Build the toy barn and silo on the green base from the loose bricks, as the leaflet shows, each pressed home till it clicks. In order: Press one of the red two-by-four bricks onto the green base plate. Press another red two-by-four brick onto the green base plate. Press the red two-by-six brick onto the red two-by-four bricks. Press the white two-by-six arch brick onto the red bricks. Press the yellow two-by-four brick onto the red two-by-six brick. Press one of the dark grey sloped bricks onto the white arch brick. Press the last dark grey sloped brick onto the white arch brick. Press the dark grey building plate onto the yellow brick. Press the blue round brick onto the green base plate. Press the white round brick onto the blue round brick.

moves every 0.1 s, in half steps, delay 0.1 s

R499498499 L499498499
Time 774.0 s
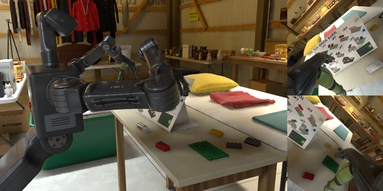C513 R529563510500600500589500546096t515488623i521606624m504606625r487607622l472604602e514541426 L479561609500600500411500454096t515512623i521394624m504394625r487393622l472396602e398549631

R499492499 L499492499
R499478499e500482500 L499478499e500482500
R499462499e500466500 L499462499e503466500
R499452499e501458501 L499450499e503458500
R499452499e501456501 L499452499e503456500
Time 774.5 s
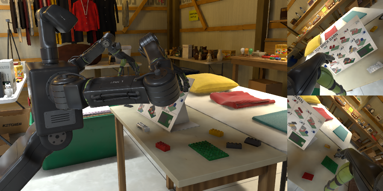C513 R529557510500600500589500546096t515488623i521606624m504606625r487607622l472604602e514537427 L479555609500600500411500454096t515512623i521394624m504394625r487393622l472396602e399545631

R499454499e500456500 L499454499e500456500
R499462499e500462500 L499462499e497462500
R499476499e500470497 L499474499e494470500
hold
hold
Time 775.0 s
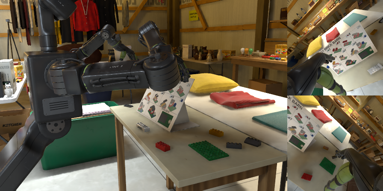C513 R529548510500600500589500546096t515488623i521606624m504606625r487607622l472604602e514526427 L479546609500600500411500454096t515512623i521394624m504394625r487393622l472396602e398534631

R497500497 L497500497
hold
hold
B500502499
B502508496
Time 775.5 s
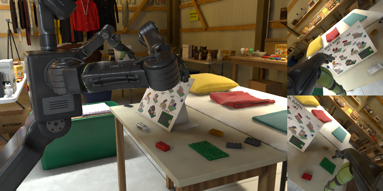C513 R529548510500600500589500546096t515488623i521606624m504606625r487607622l472604602e514526426 L479546609500600500411500454096t515512623i521394624m504394625r487393622l472396602e398534631

B504516491
B506525486
B508534482
B510541479
B512547475
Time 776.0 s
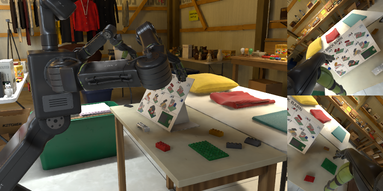C513 R526548517500600500591500541096t515488623i521606624m504606625r487607622l472604602e509526433 L481546618499600500409500459096t515512623i521394624m504394625r487393622l472396602e401534641

B513553472
B515558469
B516561468
B516564466
B516565466
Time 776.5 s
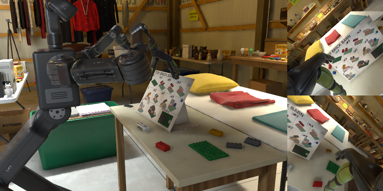C513 R522548534500600500595500531096t515488623i521606624m504606625r487607622l472604602e495526452 L488546640500600500405500469096t515512623i521394624m504394625r487393622l472396602e411534671

B516563466
B516563466
B516560468
B515556470
B513552472
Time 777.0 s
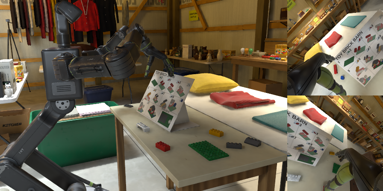C513 R518548554500600500598500519096t515488623i521606624m504606625r487607622l472604602e481526476 L498546663500600500402500482096t515512623i521394624m504394625r487393622l472396602e426534704

B511545476
B509539480
B507532483
R498498496 B506523487
B504514492
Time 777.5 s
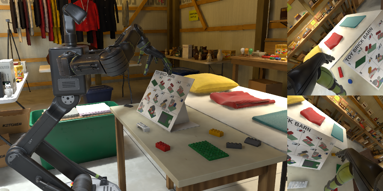C513 R518548567500600500599500510096t515488623i521606624m504606625r487607622l472604602e473526493 L507546677500600500401500490096t515512623i521394624m504394625r487393622l472396602e439534725

B502506497
hold
hold
hold
hold
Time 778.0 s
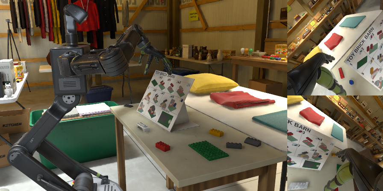C513 R518548568500600500600500509096t515488623i521606624m504606625r487607622l472604602e473526496 L508546678500600500400500491096t515512623i521394624m504394625r487393622l472396602e441534728

hold
hold
hold
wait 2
Li501500500r500507501l500501501
Li502500500m501500500r500533498l501518507
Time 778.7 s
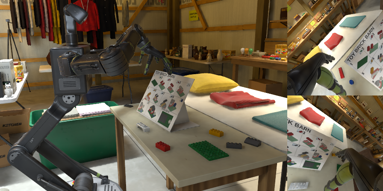C513 R518548568500600500600500510096t515488623i521606624m504606625r487607622l472604602e473526496 L508546678500600500400500491096t515512623i521394624m504394625r487393622l472396602e441534729

Lm502500500r501561474l505549500
Li502500500r502554453l507562474
Lr500529451l505542454
Lr501507474l502515462
Lr501501489l500501481
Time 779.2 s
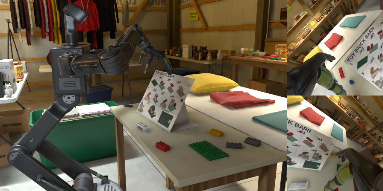C513 R518548568500600500600500509096t515488623i521606624m504606625r487607622l472604602e473526496 L508546678500600500400500491096t515512623i524395624m506394625r489459578l478461580e441534729

Lr501500495l501500497
R498498496 L504498510500504500500t500490501i500513501m500511500l500500496
R494498489 L515498531500510500500t500488501m500512500
R491498478 L531502552500518500500t500493501i500506500m500511500
R489498465 L547506570500526500500t500495500i500502500
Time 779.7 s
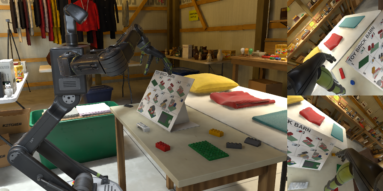C513 R518548567500600500600500509096t515488623i521606624m504606625r487607622l472604602e472526495 L510546681499600500400499494085t515504624i524406626m506403625r490460566l479461560e440534729

R486498454 L561516575499534499500t500493501i500504500m500503500
R482498441 L575530569500542497500t500497500i500502500m500501500
R480500431 L584548548501548499500t500493501i500504501m500504500r500500499
R480500423 L587564517501550499500t500501500i500499500m501500500r499500500
R478498418 L580576486500546497500m500499500
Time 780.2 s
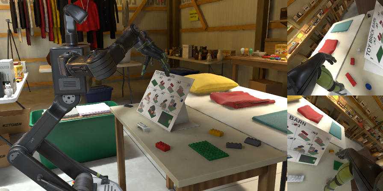C513 R514548553500600500600500509096t515488623i521606624m504606625r487607622l472604602e461528485 L528553699499600500404499529073t515497625i524409626m506409625r490460566l478461559e442538728

R476498416 L571584463500540497500m500498500r500500501
R476498416 L558588448501534499500t500502499i500499500
R477498417 L550590440501530499500
R479498421 L541592440500526497500e541532454
R480498428 L533598443500520497500e533534457
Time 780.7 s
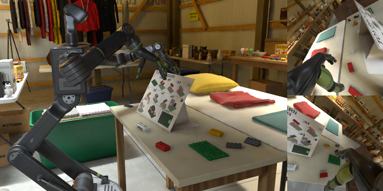C513 R508548531500600500600500510096t515488623i521606624m504606625r487607622l472604602e439530474 L547577690499600500421499561076t515498624i524408626m506408625r490460566l478461559e458547715

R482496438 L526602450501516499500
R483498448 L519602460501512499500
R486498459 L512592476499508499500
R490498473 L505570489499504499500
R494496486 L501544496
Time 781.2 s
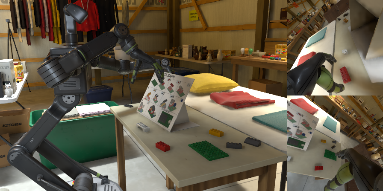C513 R504548514500600500600500509096t515488623i521606624m504606625r487607622l472604602e423530470 L553604678500600500430500572076t515499624i524408626m506408625r490460566l478461559e465557704

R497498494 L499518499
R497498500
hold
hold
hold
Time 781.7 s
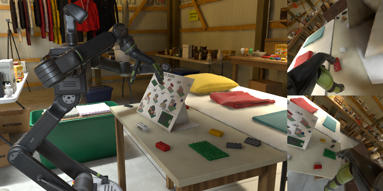C513 R504548512500600500600500509096t515488623i521606624m504606625r487607622l472604602e421530470 L554610677500600500431500572076t515499624i524408626m506408625r490460566l478461559e465560702

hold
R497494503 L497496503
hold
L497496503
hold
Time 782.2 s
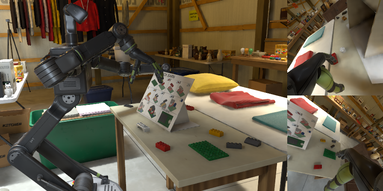C513 R504548512500600500600500509096t515488623i521606624m504606625r487607622l472604602e422530470 L554610677500600500431500572076t515499624i524408626m506408625r490460566l478461559e465560702

hold
B501500499
B508501491
B520503476
B529505464
B530505464
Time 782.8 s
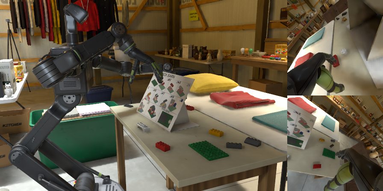C513 R503547509500600500600500506096t515488623i521606624m504606625r487607622l472604602e421530470 L559609673501600500433501574076t515499624i524408626m506408625r490460566l478461559e472560701

B521504475
hold
hold
hold
hold
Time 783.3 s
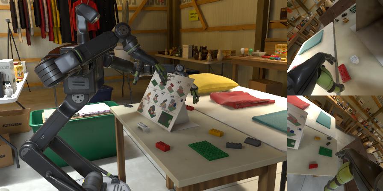C513 R506548505500600500600500499096t515488623i521606624m504606625r487607622l472604602e419530471 L574610664500600500439500579076t515499624i524408626m506408625r490460566l478461559e487560699

hold
hold
R500498503
hold
hold
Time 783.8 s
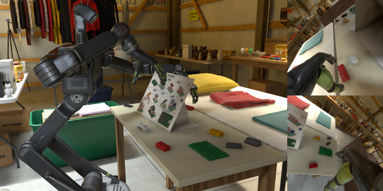C513 R506548504500600500600500499096t515488623i521606624m504606625r487607622l472604602e420530471 L573610663500600500439500579076t515499624i524408626m506408625r490460566l478461559e487560697

hold
L494510494500504500500
L493522487500510500500
L494532492
L497534497
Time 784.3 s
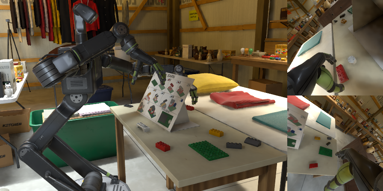C513 R506548505500600500600500499096t515488623i521606624m504606625r487607622l472604602e420530471 L572612662500600500441500581076t515499624i524408626m506408625r490460566l478461559e487561697

L496528502
L499518501
L499508501
hold
hold
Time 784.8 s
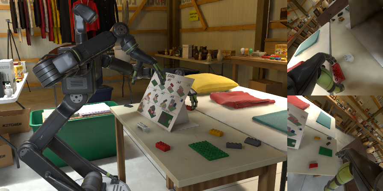C513 R506548505500600500600500499096t515488623i521606624m504606625r487607622l472604602e420530471 L572619662500600500442500582076t515499624i524408626m506408625r490460566l478461559e487564695

hold
L499502501t500493500i500504500m500505500
L499504501
Lt500494500i500504500m500505500
Lt500494500i500504500m500505500
Lt500495500i500504500m500505500
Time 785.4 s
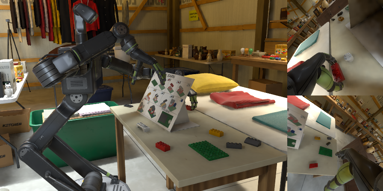C513 R506548504500600500600500499096t515488623i521606624m504606625r487607622l472604602e420530471 L572620662500600500442500582065t515493624i524412626m506412625r490460566l478461559e487564694

Lt500495500i500504500m500505500
Lt500499500i500499500m500501500
L499496501t500486499i499505500m500506499r500500498l501499499
L499478501t501473496i499511499m500512497r500500497l501499498
L499454501t502464492i499517498m500517496l501500497
L497432503i499517498m500518496r500500497l501500497
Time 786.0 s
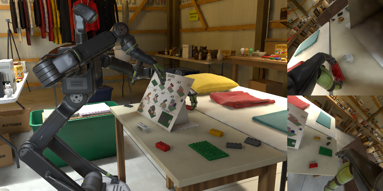C513 R506548504500600500600500499096t515488623i521606624m504606625r487607622l472604602e420530471 L572618662500600500442500582059t515489624i524415626m506415625r490460565l479461558e487563695

L497414503t503464492i499518498m500519496r500500497
L499396501r500500497l500500498
L499382501m499519496r500500497l500500498e512446514
L497378500e513442510
L497376500r500499497l500499498e514442503
